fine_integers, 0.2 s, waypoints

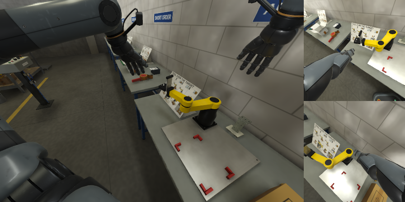R 575 -79 547, -22 36 -91, 82 -44 -37, 27, tips 58 103 74, 33 140 100, 6 152 102, -22 144 97. L 447 267 500, -25 -34 -90, -87 -32 37, 28, tips 58 -103 74, 33 -143 97, 6 -153 101, -22 -144 97. Base. Head 26 38. Camera 127 39 681, 71 35 -61, 44 -90 0
57519,-7896,54658,-23480,-13413,186,2688,5799,10292,7403,3298,14017,9991,560,15242,10162,-2183,14369,9694,44746,26719,50005,22514,-14932,-291,2832,5825,-10300,7374,3330,-14254,9650,560,-15311,10133,-2185,-14396,9681,0,0,0,4587,6600

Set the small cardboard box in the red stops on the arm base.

57564,-7973,54577,-23474,-13411,182,2679,5845,10342,7419,3376,14240,9684,560,15219,10174,-2150,14339,9726,44811,26641,49988,22522,-14931,-303,2880,5825,-10300,7371,3305,-14269,9635,560,-15258,10181,-2152,-14364,9766,1,0,-1172,4586,6600
